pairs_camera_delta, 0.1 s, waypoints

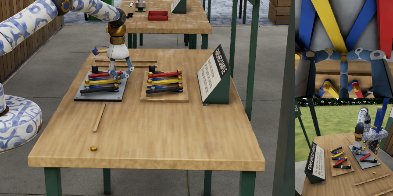R -118 -79 2005, 1 94 34, 48 -30 82, 13, tips 0 -15 132, 13 7 132, -12 8 131. Base. Camera 1491, 0 -94 -34

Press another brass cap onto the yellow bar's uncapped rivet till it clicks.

position x=+0 y=+11 z=+4 rotation rx=-0.4 ry=-0.6 rz=+0.2 grip=-13 thumb thumb_x=+0 thumb_y=+20 thumb_z=-16 index index_x=-26 index_y=-15 index_z=-26 middle middle_x=+25 middle_y=-15 middle_z=-25 | base forward=+0 left=+0 turn_left=+0.0
